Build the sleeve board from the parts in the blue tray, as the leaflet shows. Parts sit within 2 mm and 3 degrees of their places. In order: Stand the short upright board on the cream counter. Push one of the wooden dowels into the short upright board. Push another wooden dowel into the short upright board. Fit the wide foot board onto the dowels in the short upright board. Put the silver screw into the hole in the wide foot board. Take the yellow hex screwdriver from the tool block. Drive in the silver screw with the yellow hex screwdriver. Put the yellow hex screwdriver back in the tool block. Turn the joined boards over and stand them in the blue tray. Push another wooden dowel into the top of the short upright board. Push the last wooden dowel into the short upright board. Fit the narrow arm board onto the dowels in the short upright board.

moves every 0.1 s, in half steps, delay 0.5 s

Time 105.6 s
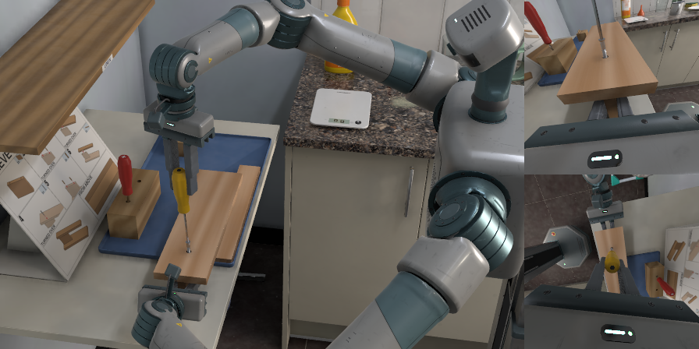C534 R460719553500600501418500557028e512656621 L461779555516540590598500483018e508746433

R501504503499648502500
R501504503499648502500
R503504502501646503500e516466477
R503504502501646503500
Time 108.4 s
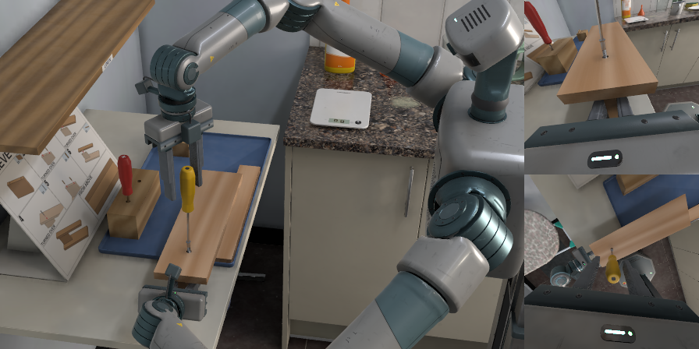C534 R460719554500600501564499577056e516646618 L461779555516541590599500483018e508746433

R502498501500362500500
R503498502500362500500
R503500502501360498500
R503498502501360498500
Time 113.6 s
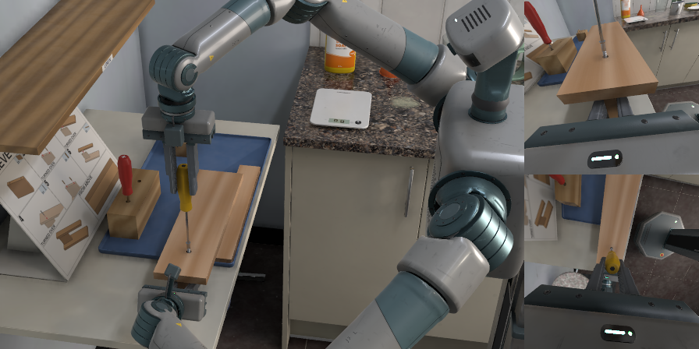C534 R460720553500600501599500484027e520639613 L461779555516540590598500482018e508746433

R502498501501424498500
R503498502501386498500
R502498504501368498500
R502498504500360500500
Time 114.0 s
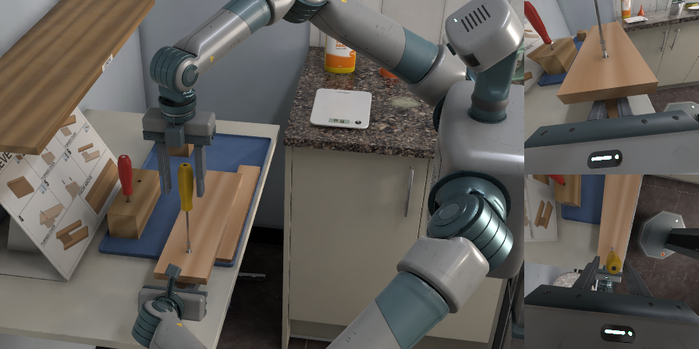C534 R460720554500600501599500483056e520639614 L461779555516541590598500483018e508746433

R503498502500358500500
R503498502500358500500
R503498502499358497500e483536509
R503498502499358497500
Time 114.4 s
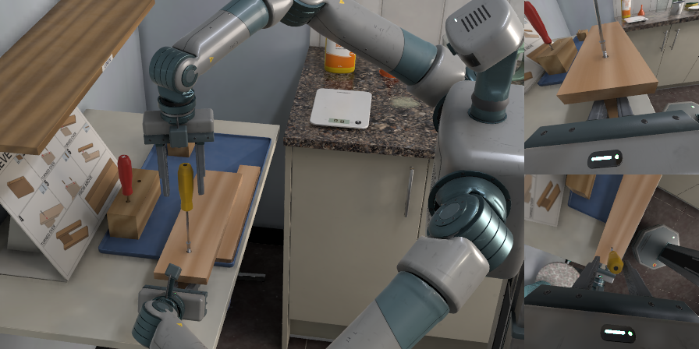C534 R460720553500600501599499516056e518642615 L461779555516541590599500483018e508746433

R502498501499356497500
R502498501500356500500
R502498504500356500500
R503498502500358500500
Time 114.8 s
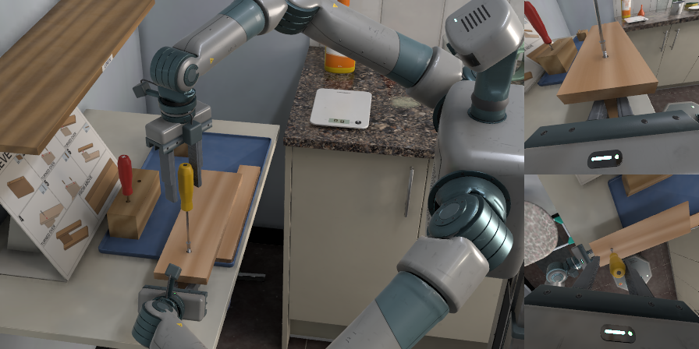C534 R460720553500600501557499582056e515648618 L461779555516541590599500483018e508746433

R503498502501358498500
R503498502499358497500
R502498501501358498500
R503498502499356497500e491524499
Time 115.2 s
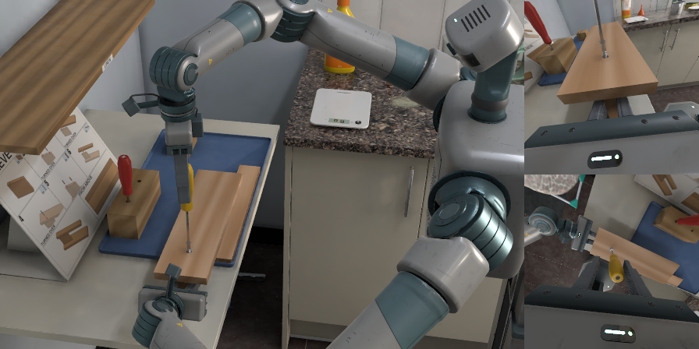C534 R460720553500600501480499598056e513653620 L461779555516541590599500483018e508746433

R503498502500356500500
R503498502501356498500
R503498502501358498500
R502498501501358498500
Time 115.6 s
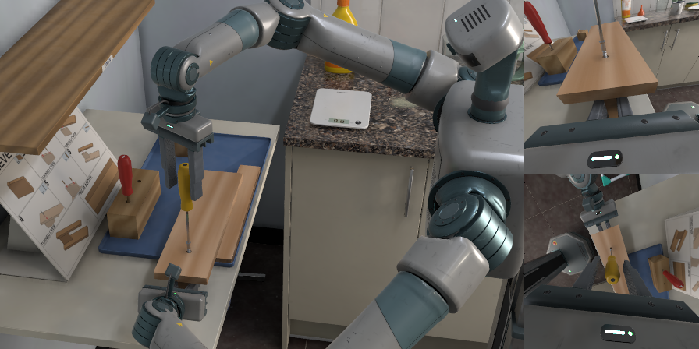C534 R460720554500600501415499553056e511658621 L461779555516541590599500483018e508746433

R502498501499358497500
R503498502499356497500
R503498502499356497500
R503498502500356500500
